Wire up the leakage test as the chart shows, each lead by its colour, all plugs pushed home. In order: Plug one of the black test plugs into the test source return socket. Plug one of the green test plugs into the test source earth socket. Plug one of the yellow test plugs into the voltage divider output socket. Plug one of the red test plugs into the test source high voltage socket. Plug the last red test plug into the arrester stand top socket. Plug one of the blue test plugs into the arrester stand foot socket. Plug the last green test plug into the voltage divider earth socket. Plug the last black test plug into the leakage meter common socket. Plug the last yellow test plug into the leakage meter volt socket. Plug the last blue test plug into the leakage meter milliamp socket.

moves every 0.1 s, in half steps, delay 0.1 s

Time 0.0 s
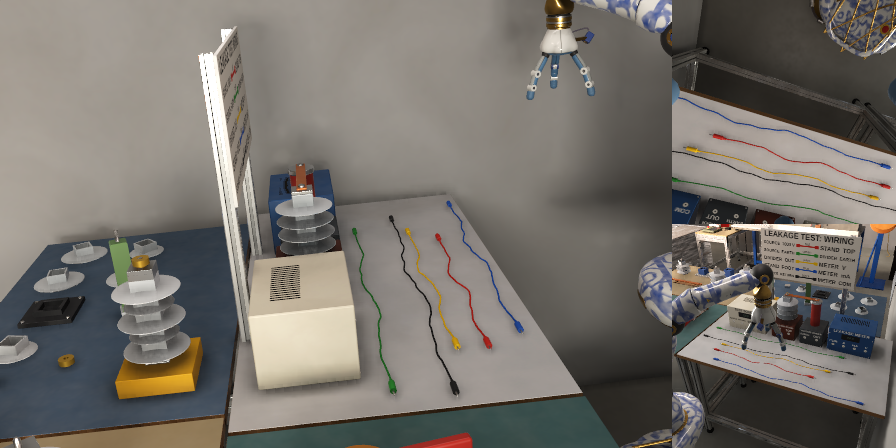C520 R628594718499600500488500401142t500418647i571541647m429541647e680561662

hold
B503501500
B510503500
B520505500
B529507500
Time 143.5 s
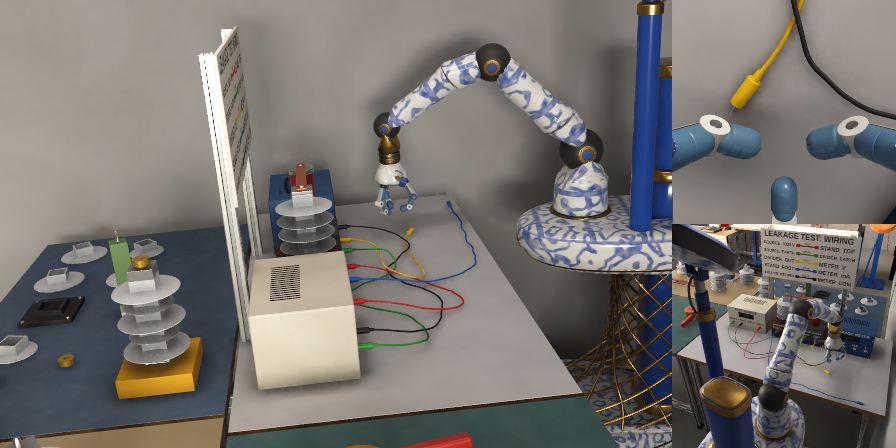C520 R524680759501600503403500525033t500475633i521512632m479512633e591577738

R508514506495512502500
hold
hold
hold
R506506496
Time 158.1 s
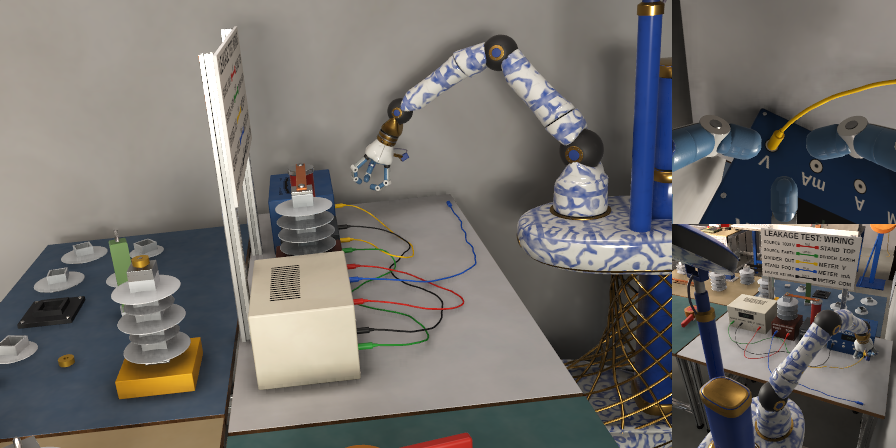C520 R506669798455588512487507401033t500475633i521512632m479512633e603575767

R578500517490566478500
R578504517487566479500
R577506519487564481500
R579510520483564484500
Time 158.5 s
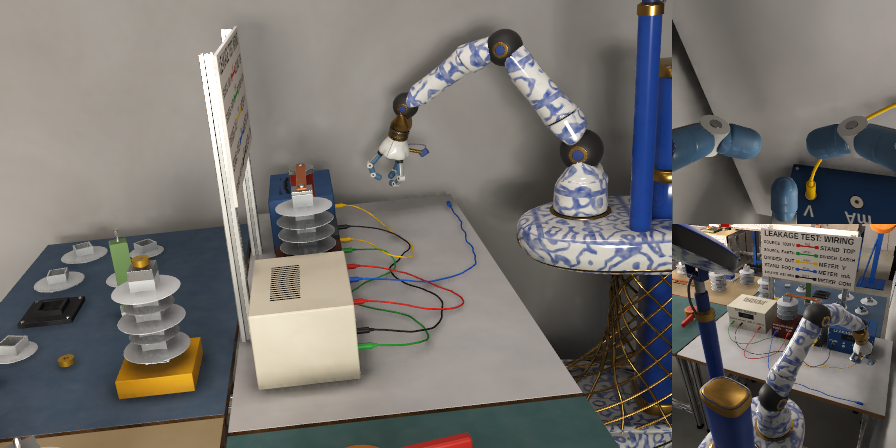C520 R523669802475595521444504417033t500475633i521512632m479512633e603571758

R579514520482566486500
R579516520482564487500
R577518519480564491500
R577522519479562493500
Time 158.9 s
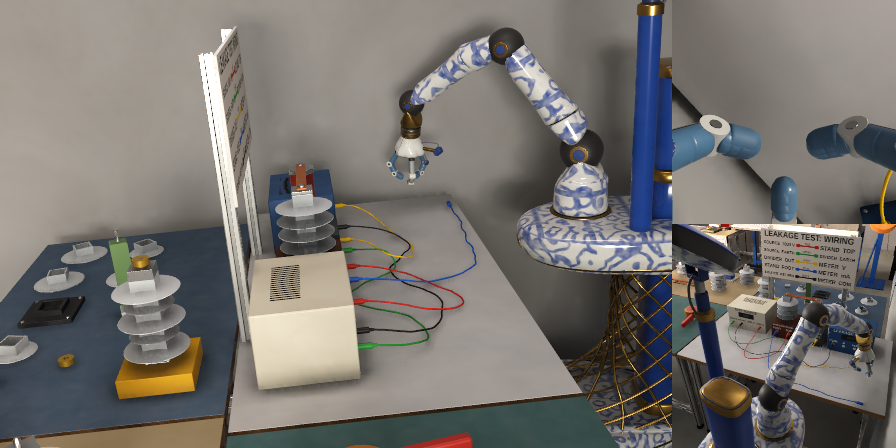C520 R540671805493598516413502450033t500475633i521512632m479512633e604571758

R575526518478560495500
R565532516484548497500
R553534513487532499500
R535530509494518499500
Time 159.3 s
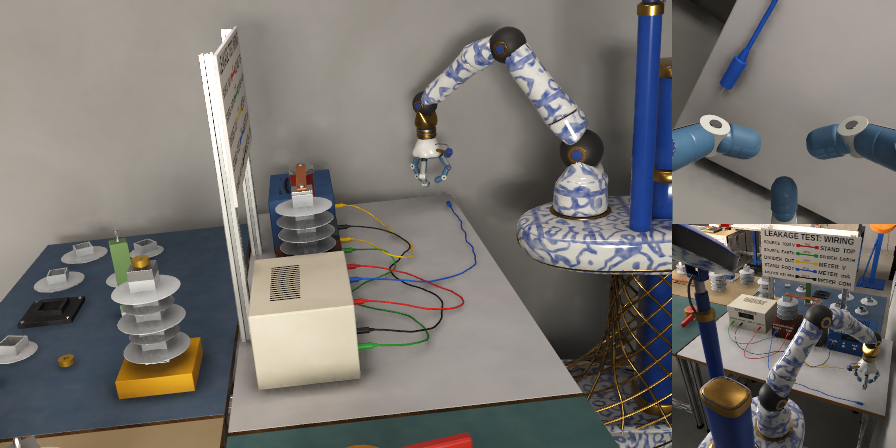C520 R555677809500600503401500489033t500475633i521512632m479512633e606571762

R520522504
R508512501
hold
hold
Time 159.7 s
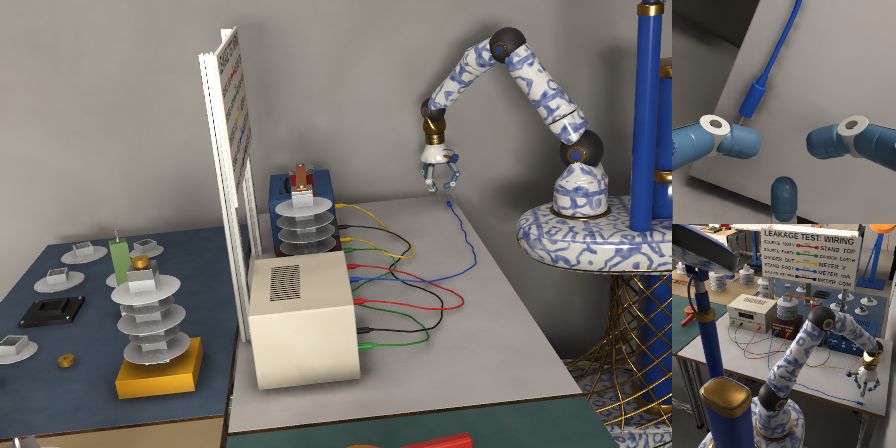C520 R560682810500600500400500497033t500475633i521512632m479512633e607571764

R500498500
R503500499
R505506498
R511514496
R520526494499498502500
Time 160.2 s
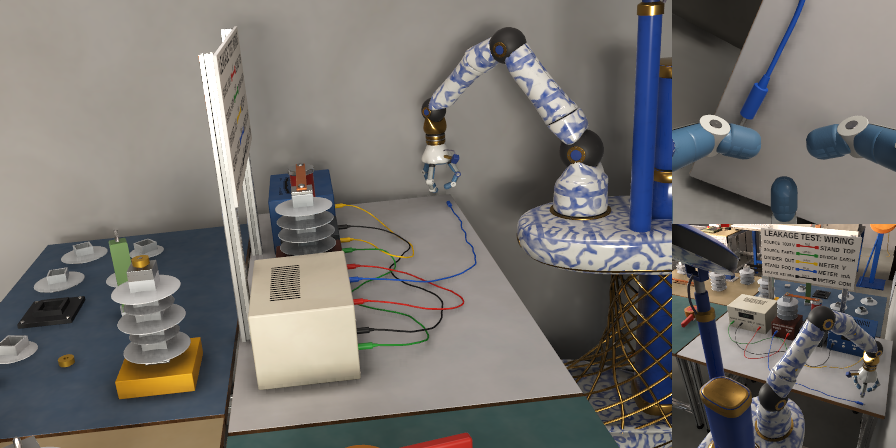C520 R561682810500600500400500497033t500475633i521512632m479512633e607571764

R526536492
R525542493500498500500
R519544496
R512538497500498500500
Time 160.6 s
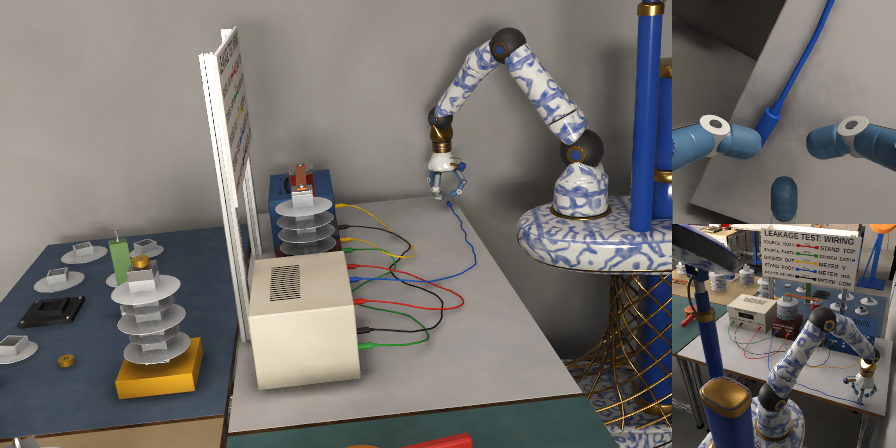C520 R565689808500600500400500496033t500475633i521512632m479512633e607572765

R508530497
R503520497
R503510499
R500504500
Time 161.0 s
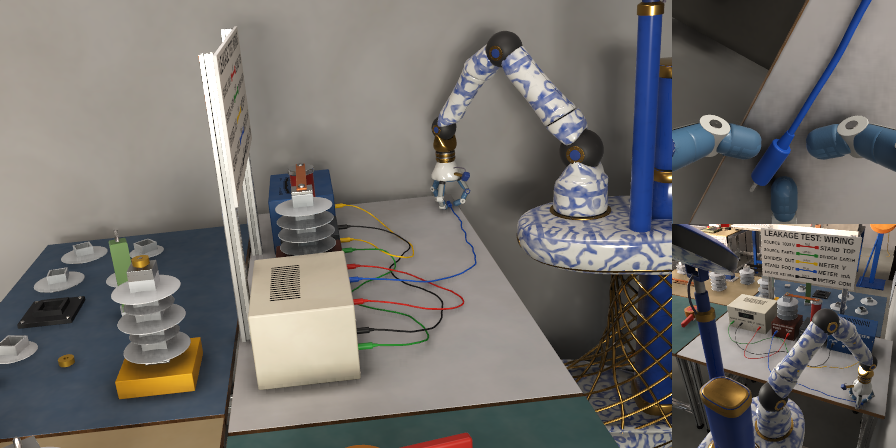C520 R567696808500600500400500495033t500475633i521512632m479512633e605574767

hold
hold
Rt500506500i496498500m504498500
R499500502500498500500
Rt500505500i496498500m504498500
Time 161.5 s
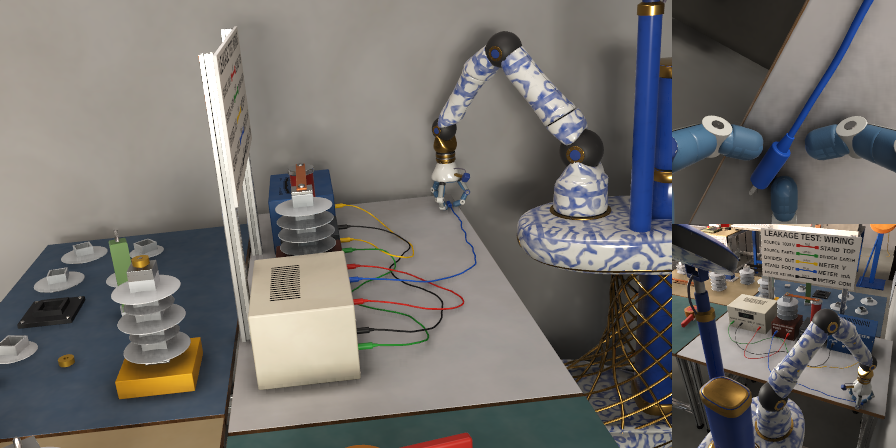C520 R567696808500600500400500495028t500478633i520511632m481511632e605574768

Rt500503500i496498500m504498500
Rt500503500i496498500m504497500
Rt500503500i496498500m504497500
Rt500504500i496498500m504497500
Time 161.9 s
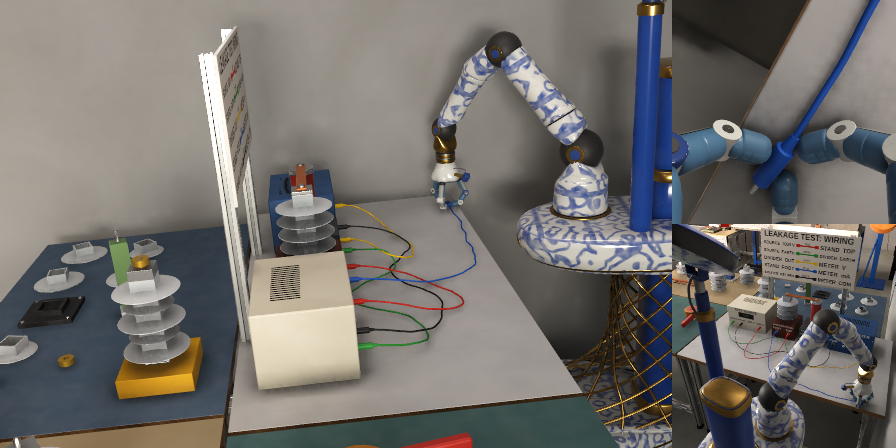C520 R567696808500600500400500494019t500483633i515509632m485509632e605574768

Rt500499500i496498500m499500500
Rt500500499i500500499m501499499
Rt500506496i493495494m508495494
Rt500513492i486492489m516491488
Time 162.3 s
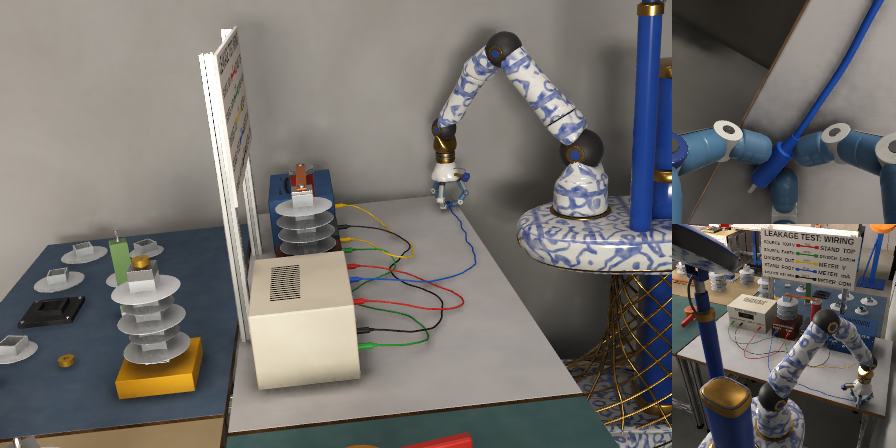C520 R567696808500600500400500494016t500483632i513508632m486508632e605574768

Rt500516489i482489485m519489484
R500496500i484489486
R500488500t500512493i489491491m510491492
R500472500t500511495i490492493m507491494
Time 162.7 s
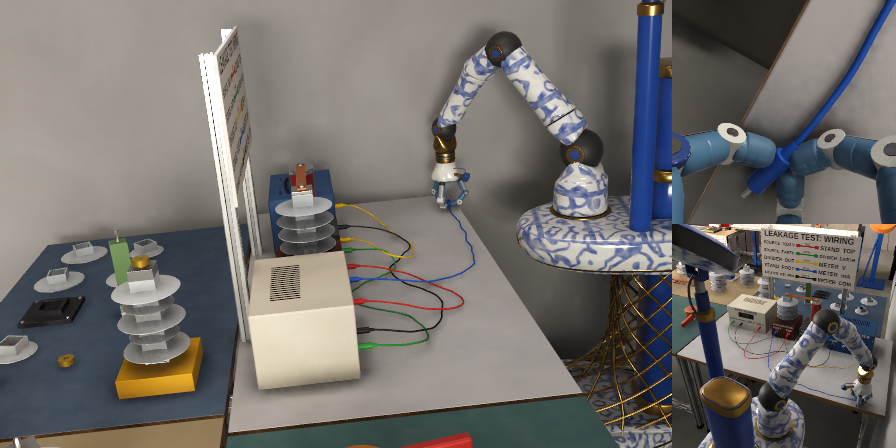C520 R567696808500600500400500494007t500485631i508507629m494508629e605574768

R500456500t500511494
R500454500i489491492m508491493
R500460500
R500478500
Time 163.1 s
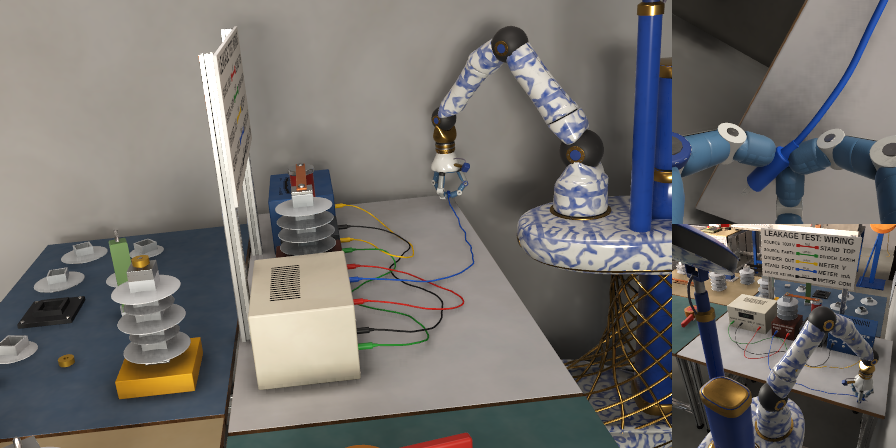C520 R567688808500600500400500494007t500485632i508507630m495508630e608571765

R500492500t500513493i489491491m509491492
hold
hold
hold
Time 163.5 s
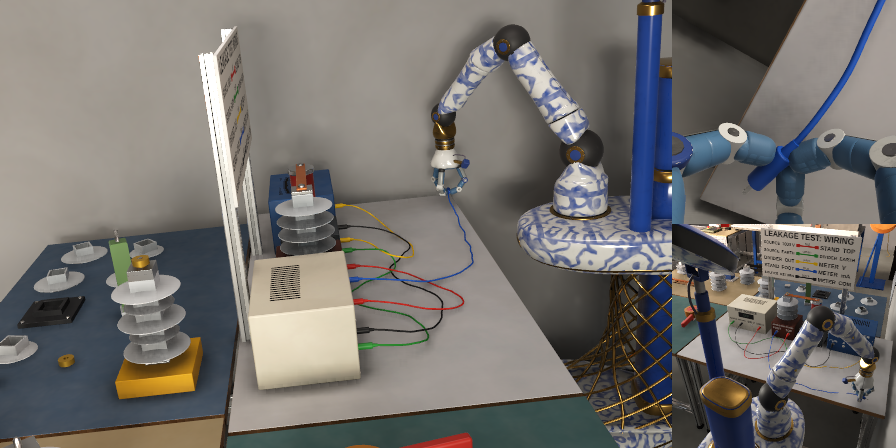C520 R567686808500600500400500494007t500485633i508507631m495508630e609570764

R491488496501492498500
R480474491503480499500
R461464480509464500500
R442460472513450501500
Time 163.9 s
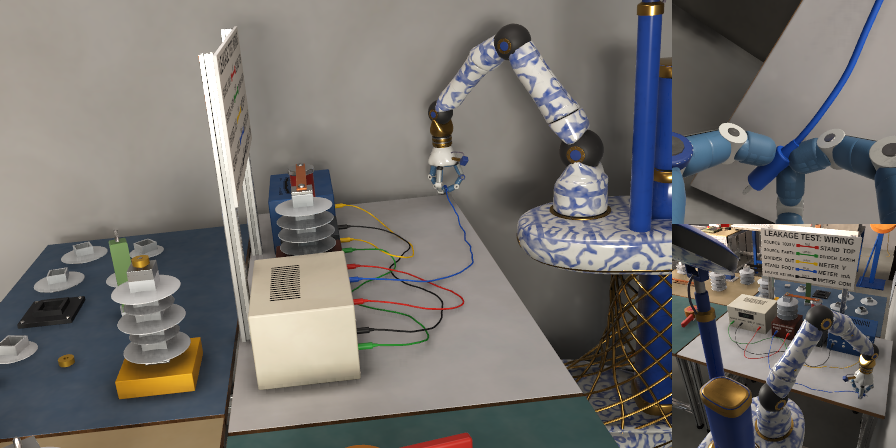C520 R564683807500600502401500484007t500485633i508507631m495508630e610569763

R427468463514440504500
R419480460514436504500t500515490i486489488m511489489
R413488459515434506500t500516489i485488486m513488487e478504480
R411496458514432508500t500517488i483487484m514487485e477508483
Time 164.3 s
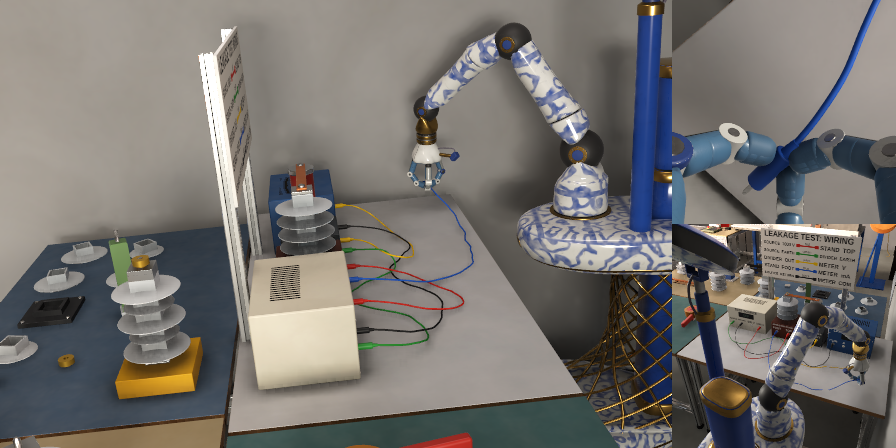C520 R549677799495599511417502444007t500486633i508507631m495508630e609568758

R411502458513432510500
R412506461510434511500
R413510464509434515500
R412514466506432516500
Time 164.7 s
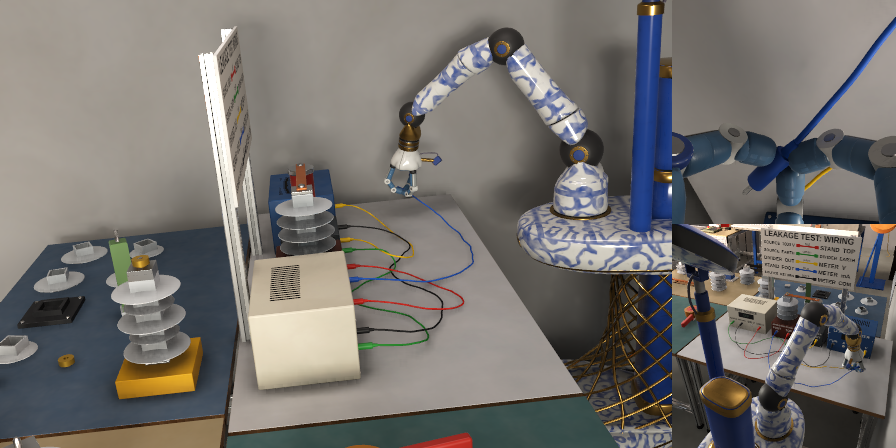C520 R530677791482597514453504412007t500486633i508507631m495508630e604571756

R412518467506432516500
R411522469503434517500
R411526474502440516500
R415530480500450515500
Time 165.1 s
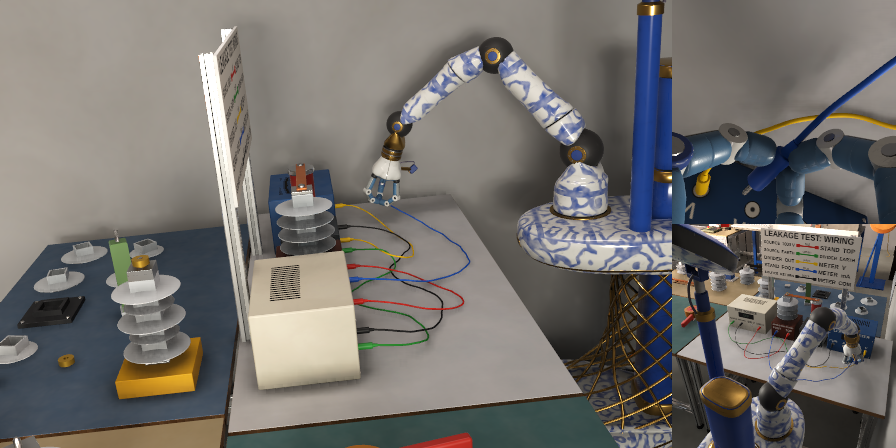C520 R511681784467594506499506400007t500486633i508507631m495508630e598577762

R422530483499464513500
R435528489499480508500
R457520494500492504500
R475514498
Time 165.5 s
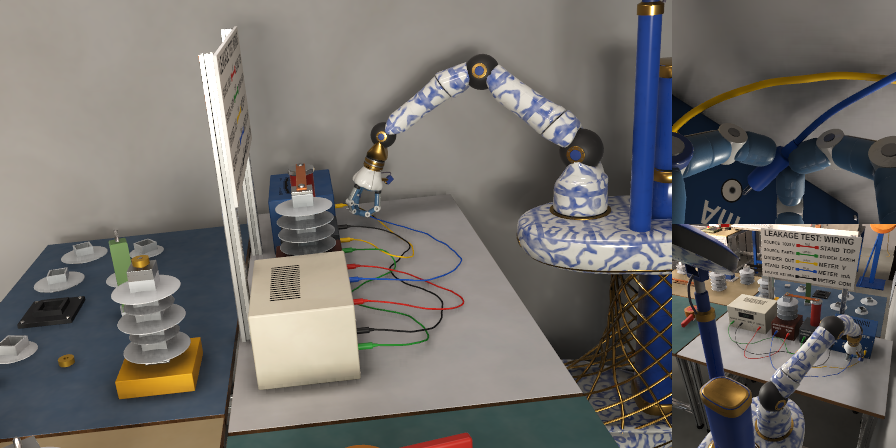C520 R495687780461592497521506402007t500486633i508507631m495508630e590588770

R491506500499500502500t500516489i485488486m513488487
Rt500513492i488490490m509490491
hold
R500500500
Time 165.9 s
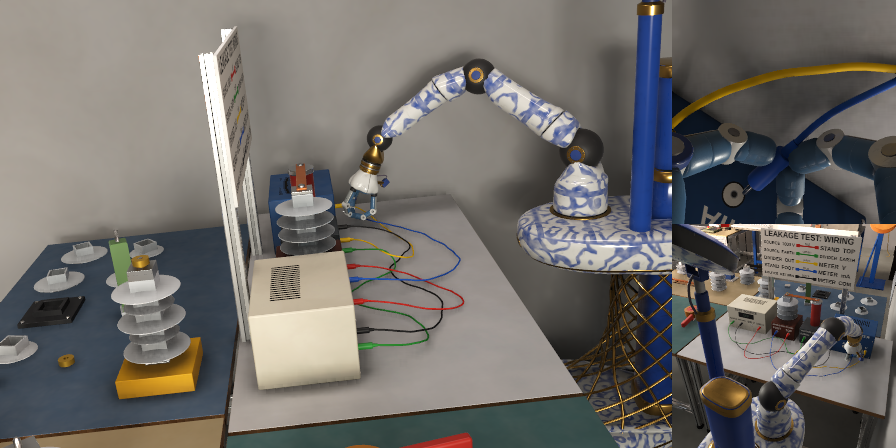C520 R493688780461592497521506403007t500485633i508507631m495508631e588591770

hold
R494500499
R487502499
R480504500
R477504498
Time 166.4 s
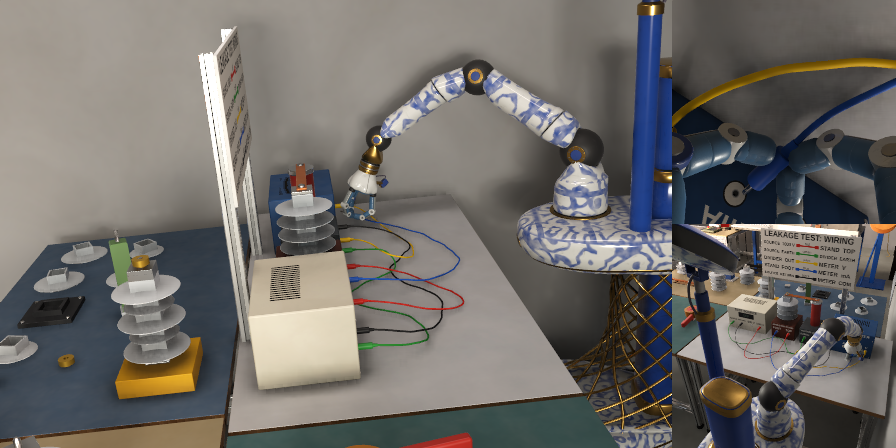C520 R492688780461592497521506402007t500485633i508507631m495508631e587592770

R477502497
R484504497
R487502499501500503500
R492500499
